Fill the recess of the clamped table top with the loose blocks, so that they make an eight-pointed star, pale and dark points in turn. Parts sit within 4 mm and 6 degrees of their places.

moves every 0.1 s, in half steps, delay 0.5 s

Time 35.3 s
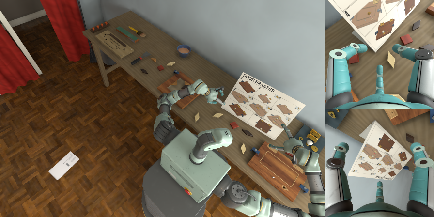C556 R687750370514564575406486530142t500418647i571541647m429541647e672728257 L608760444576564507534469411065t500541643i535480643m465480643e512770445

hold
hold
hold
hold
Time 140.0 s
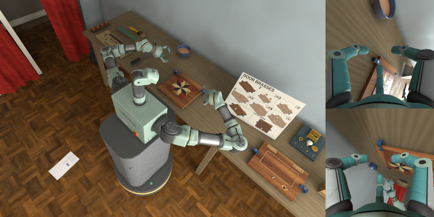C556 R588762457507570572401515495057t500463638i531518638m468519638e604736349 L515762556572562530550423539057t500537638i531482638m469482638e404737525

hold
hold
hold
R498498501
hold
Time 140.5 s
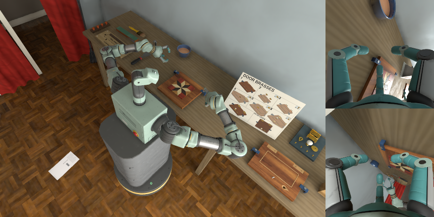C556 R589762456507566575402517495057t500463638i531518638m468519638e604737346 L515762556572562530550423539057t500537638i531482638m469482638e404737525

hold
R499498498
hold
hold
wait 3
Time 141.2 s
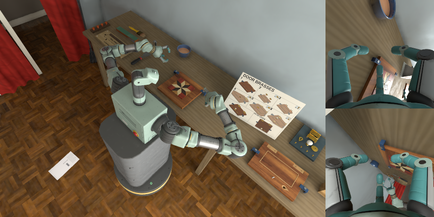C556 R589762456507566574402517495057t500463638i531518638m468519638e604737346 L515762556572562530550423539057t500537638i531482638m469482638e404737525

hold
hold
hold
hold
